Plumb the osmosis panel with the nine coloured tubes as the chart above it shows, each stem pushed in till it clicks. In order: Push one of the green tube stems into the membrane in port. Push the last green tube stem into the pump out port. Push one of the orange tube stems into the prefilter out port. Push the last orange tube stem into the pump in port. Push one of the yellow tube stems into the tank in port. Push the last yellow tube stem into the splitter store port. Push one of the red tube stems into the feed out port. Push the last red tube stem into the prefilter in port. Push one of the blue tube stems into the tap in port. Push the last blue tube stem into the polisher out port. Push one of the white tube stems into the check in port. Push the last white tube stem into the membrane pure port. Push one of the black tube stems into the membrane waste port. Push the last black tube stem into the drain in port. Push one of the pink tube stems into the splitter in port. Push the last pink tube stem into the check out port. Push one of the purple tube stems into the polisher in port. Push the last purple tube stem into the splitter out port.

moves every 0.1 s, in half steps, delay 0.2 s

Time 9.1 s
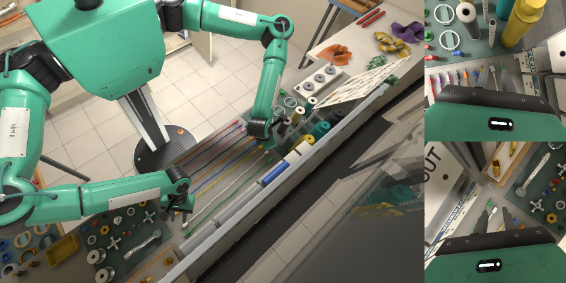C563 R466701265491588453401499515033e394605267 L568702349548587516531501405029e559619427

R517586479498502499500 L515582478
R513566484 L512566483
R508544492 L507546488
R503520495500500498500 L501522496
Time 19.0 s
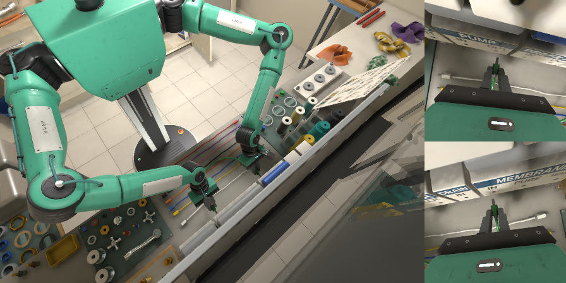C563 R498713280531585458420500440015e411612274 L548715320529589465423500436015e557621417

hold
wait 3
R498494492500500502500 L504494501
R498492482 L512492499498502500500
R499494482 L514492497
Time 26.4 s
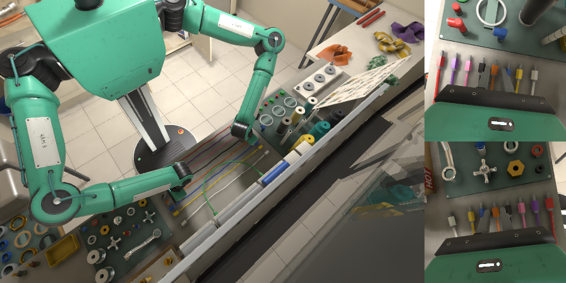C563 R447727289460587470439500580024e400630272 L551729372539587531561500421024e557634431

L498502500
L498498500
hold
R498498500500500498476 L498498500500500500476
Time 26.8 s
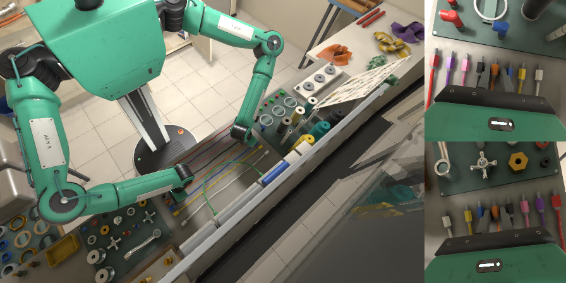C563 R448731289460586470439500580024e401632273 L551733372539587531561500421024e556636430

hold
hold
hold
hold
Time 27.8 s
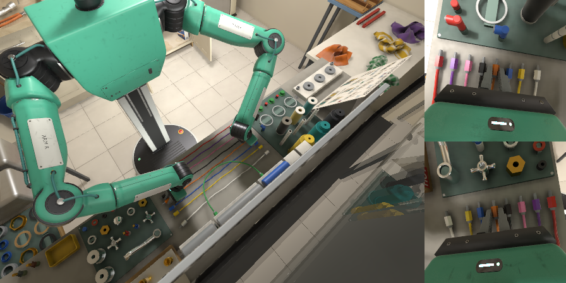C563 R447728290461587469439501579015e400630272 L550729372539587531561500421015e557634432

R483428529500480502500 L476426518500518500500
R491428529500474500500 L474426513500526500500
R498432525500468500500 L475430506502532500500
R508438523500466500500 L477438500502534500500
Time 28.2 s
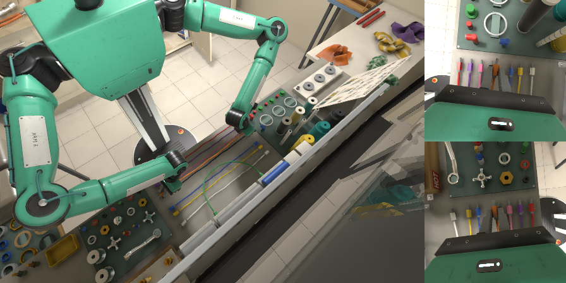C563 R444714296464587466432500573015e397622269 L546714376542587526554499416015e559627439

R517444520500464500500 L483446492502534500500e505466505
R535456516500464500500 L493458481500536500500
R550468510500464500500 L499468473500536500500
R560480508500464500500 L507476469500536500500
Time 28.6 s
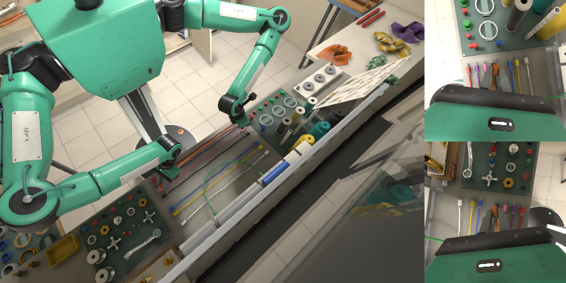C563 R446701301473587458416501554015e399613269 L542701376548587516532500405015e560620442

R566484508500464500500 L512482464500536500500
R568484508500462500500 L512484464500536500500
R568484508500462500500 L512482464500536498500
R566484508500464498500 L512482464500536498500
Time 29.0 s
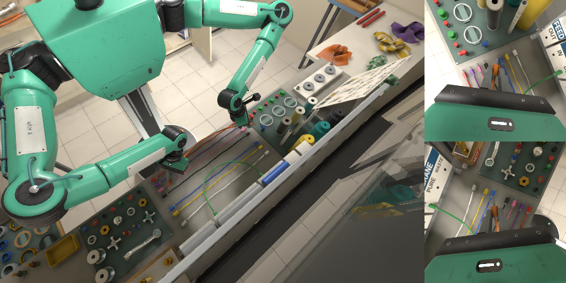C563 R458696303485587452405500530015e407608272 L543695370550587503505500400015e561616443

R568484508500464498500e534482520 L511484462500536500500
R570490509500464500500e534484520 L511492462498534500500
R574498508500462500500 L513500460498534500500
R579510509500462498500 L514512455500536500500
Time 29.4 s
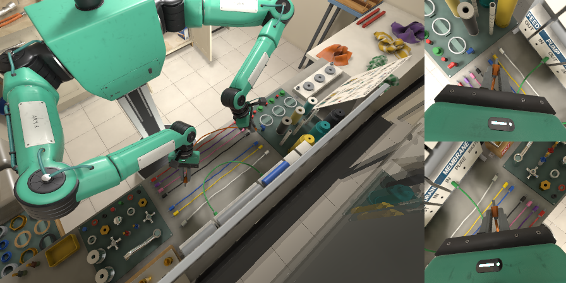C563 R473693304498587450400500503015e414604276 L546692362549586489478500402015e561613444

R582522508501464498500 L515524453500536500500
R586528507501464498500 L516532450500536500500
R588530507500464498500 L516536450500536500500e500504475
R589532509500464498500 L516536450498536500500
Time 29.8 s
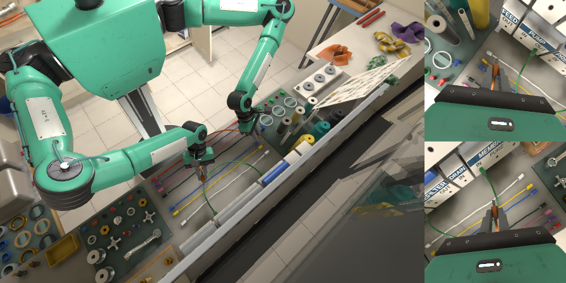C563 R491695305512587451403500476015e422604281 L550695352545587477454500411015e561613444

R586532505500464500500 L516534450498534499500
R576532497500468500500 L519536454500528498500
R563534488501476498500 L522536455500522500500
R548532478501484498500 L523534459500516500500
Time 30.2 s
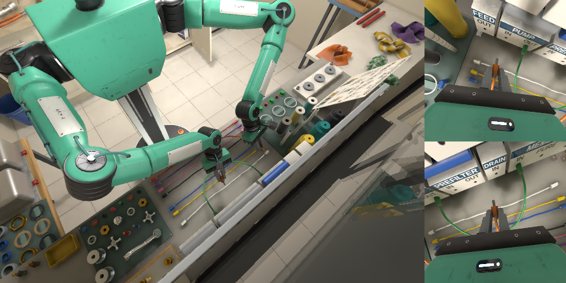C563 R510702306524587456413499451015e430610287 L554704342537586466432500426015e561614439

R532532471500490498500 L524530463500510500500
R520526474500494498500 L520524472500506500500
R514518480500496500500 L514516480498504500500
R505508488 L506508490
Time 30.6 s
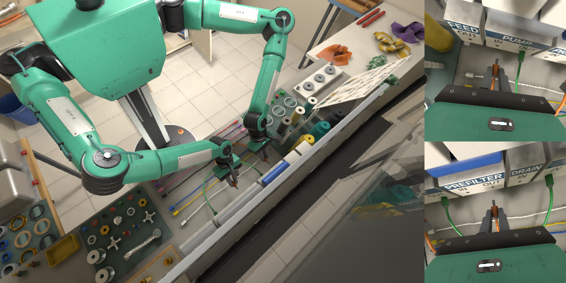C563 R522709302530586460420500440015e433616290 L559712333532587462423500436015e560617433

hold
R496498501
hold
hold
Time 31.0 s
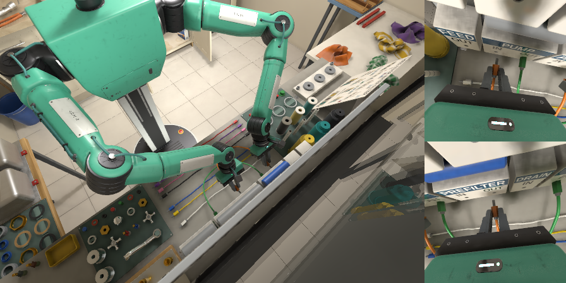C563 R524712299531586460421500438015e433618291 L562714330531586460422499437015e560619430

hold
hold
R496498499
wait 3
R498494492 L506494499502502500500
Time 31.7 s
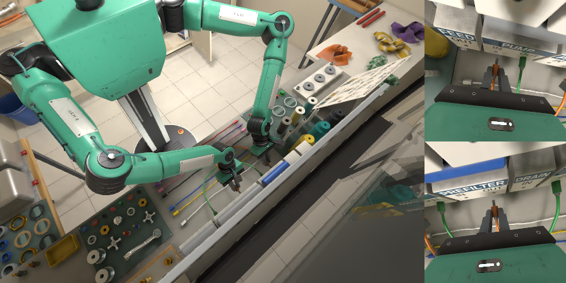C563 R524712299531587460421500438015e433618291 L562714330531586460422499437015e560619430

R500492484 L514492497502504500500
R502494483 L513492495
R505496488 L509496494
R508496490 L506498490
R507496488 L507498488
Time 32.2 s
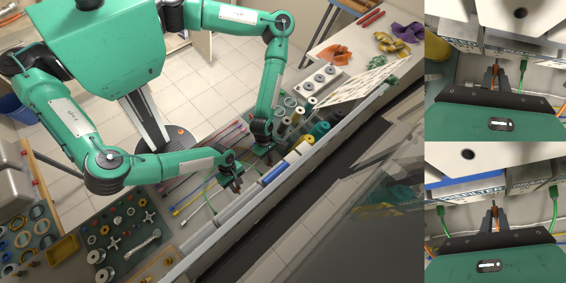C563 R525712296531587460421500438015e433618290 L564714329531587461421500438015e560618430

L504496491
R499498496
hold
hold
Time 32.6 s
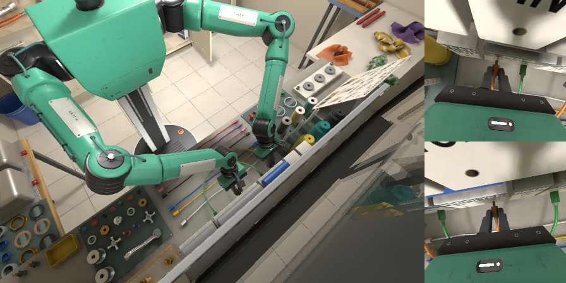C563 R526711295531587461421500438015e433618291 L566714327531587461421500438015e560618428

R504498491 L504498491
R510498483 L510498483e498496482
R515498478 L515498478e497498478
R515498478500500498500 L515496476e497500478
R515498478 L515498478e497500480
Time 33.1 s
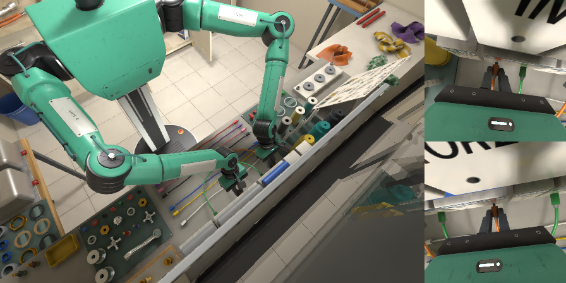C563 R527711293530587461421500438015e433619291 L567714326531587461421500438015e560617427

R510498483 Le499500494
R504498491 L506496490
R499498496 L501496496
R498498499 L499496496
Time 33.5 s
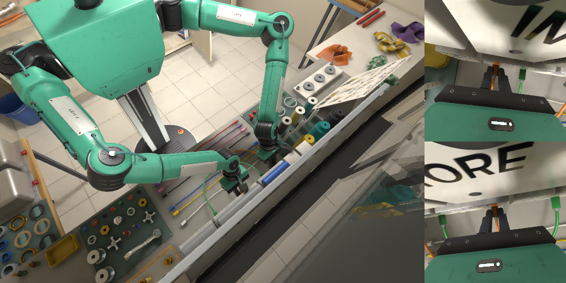C563 R528711292530587462421500438015e434620292 L568714325530587462421500438015e559617424

hold
hold
R499498496500500498510 L500496494498502499510
R499498496500500498509 L500496494498502499509
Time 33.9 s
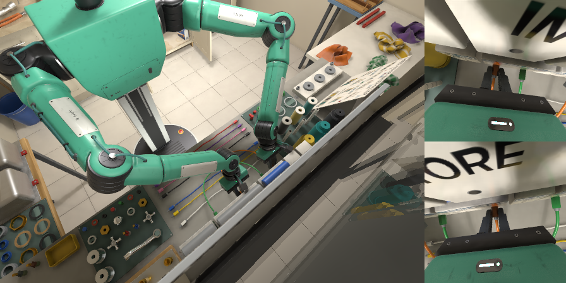C563 R528711292531587461421500438015e434619291 L568714325530587462421500438015e559617425

L499498496498500499500
hold
hold
hold
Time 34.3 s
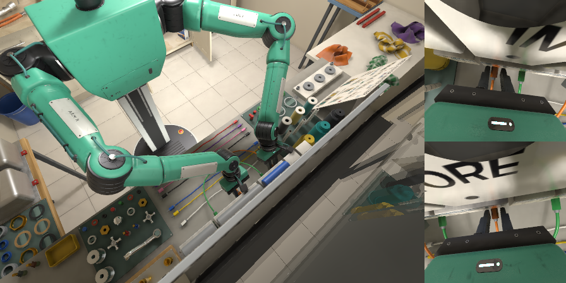C563 R528712291531587461421501438024e433619291 L568714324530587461421500439024e559617425

hold
hold
hold
hold
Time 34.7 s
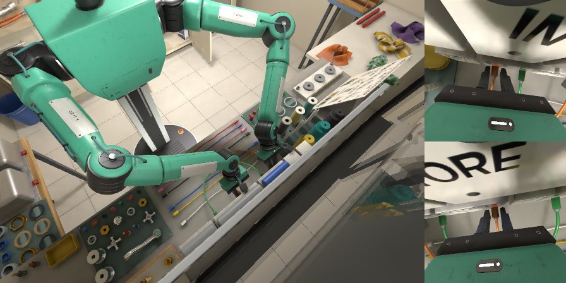C563 R528711292531586461421501438024e433619291 L568713324531587460421500439024e559617426

L497498503
hold
hold
L496498501
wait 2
R490482509 L490482509500500500506
R480468519 L481468521
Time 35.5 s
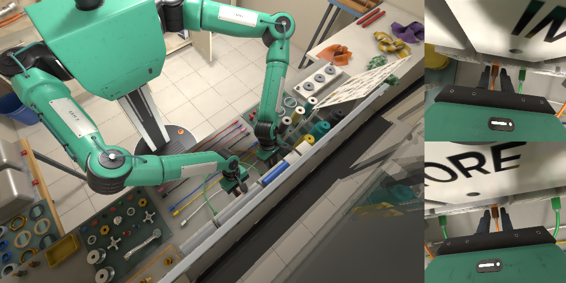C563 R528711292531586461421501438024e433619291 L568714325531587460421500439024e559617426

R469456533 L470454536
R457452542500502500500 L463452549500498500500
R444456539500508502500 L460460555500494500500
R432468523500516502500 L463472559500488500500
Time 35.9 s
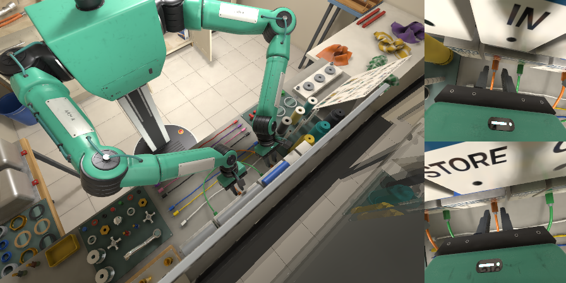C563 R525706296532586461421501438024e432614289 L565708329531587460421500439030e560614431

R422482503500524500500 L471488557500482500500
R416494486500532500500 L476502553502476500500
R414500476500536500500 L480508552502474500500e499504513
R413502472500538502500 L482508552500472500500e499504513
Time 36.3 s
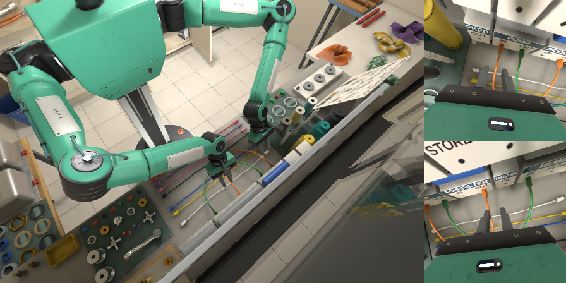C563 R512699301527586458415500447024e427607284 L558702341534586463426499432030e561613442

R413500472500538502500 L485508553500472500500e498512515
R416500476500536500500 L484510551500472500500
R424500478500536500500 L485508547500472500500
R433500478500538500500e475498484 L487506540500472500500
